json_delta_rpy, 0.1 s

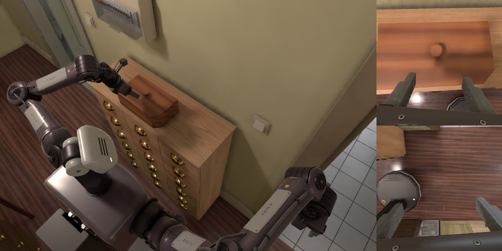R 348 -528 224, 0 0 -100, 0 -100 0, 110. L 468 303 198, 47 -10 -88, -20 -98 0, 70. Base. Camera -11 -400 1087, 44 35 -83, 59 -80 -2

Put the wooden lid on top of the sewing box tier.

{"done": true}
